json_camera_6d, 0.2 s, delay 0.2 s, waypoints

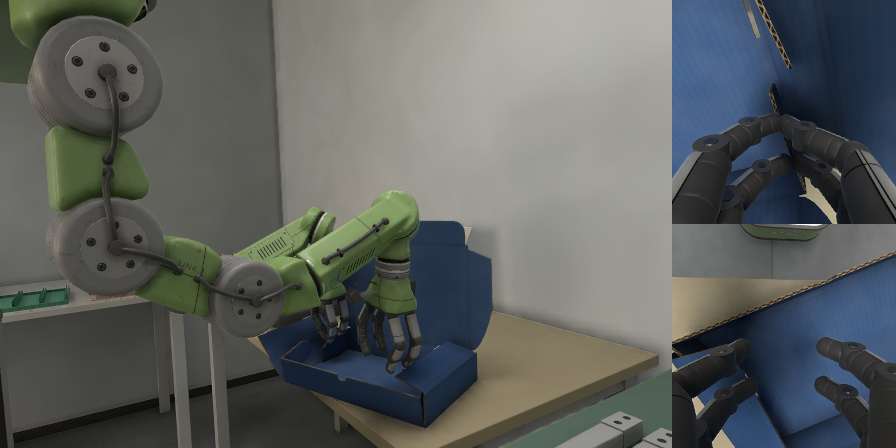R 91 236 803, -4 98 18, -53 -17 83, 52, tips 19 -34 147, 18 34 147, -18 34 146, -18 -31 146. L -7 254 1030, 14 98 14, -55 -4 84, 0, tips 18 1 145, 18 -9 148, -18 1 145, -18 14 147. Base. Camera 388, -4 -100 -7
{"right": {"position": [0.091, 0.236, 0.803], "rotation": [-0.847, 0.065, -0.527, -0.530, -0.175, 0.830], "gripper": 0.052, "thumb": [0.019, -0.034, 0.147], "index": [0.018, 0.034, 0.147], "middle": [-0.018, 0.034, 0.146], "ring": [-0.018, -0.031, 0.146]}, "left": {"position": [-0.007, 0.254, 1.030], "rotation": [-0.826, 0.193, -0.530, -0.546, -0.042, 0.837], "gripper": 0.000, "thumb": [0.018, 0.001, 0.145], "index": [0.018, -0.009, 0.148], "middle": [-0.018, 0.001, 0.145], "ring": [-0.018, 0.014, 0.147]}, "base": [0.000, 0.000, 0.000]}

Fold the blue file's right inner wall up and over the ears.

{"right": {"position": [0.097, 0.206, 0.794], "rotation": [-0.845, 0.070, -0.530, -0.533, -0.184, 0.826], "gripper": 0.049, "thumb": [0.018, -0.031, 0.146], "index": [0.018, 0.035, 0.147], "middle": [-0.018, 0.034, 0.146], "ring": [-0.018, -0.026, 0.146]}, "left": {"position": [-0.009, 0.266, 1.028], "rotation": [-0.835, 0.181, -0.520, -0.534, -0.035, 0.845], "gripper": 0.000, "thumb": [0.018, -0.002, 0.143], "index": [0.018, 0.004, 0.142], "middle": [-0.018, 0.006, 0.142], "ring": [-0.018, -0.001, 0.142]}, "base": [0.000, 0.000, -0.001]}
